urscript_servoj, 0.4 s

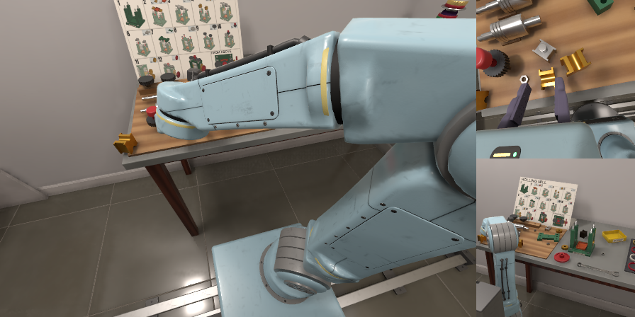R joints -57 -10 -13 126 -67 49 -112, 403 181 65, 71 -3 -71, -3 -100 1, 41. Torso joints 195. Base. Camera 14 166 377, 61 -16 -78, -25 -97 0
servoj([-0.9911, -0.1686, -0.2234, 2.2035, -1.1649, 0.8476, -1.9606])
rq_move(110)
set_torso([0.195])
set_base([0.000, 0.000, 0.0000])

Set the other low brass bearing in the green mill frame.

servoj([-0.9925, -0.1639, -0.2201, 2.2070, -1.1656, 0.8422, -1.9492])
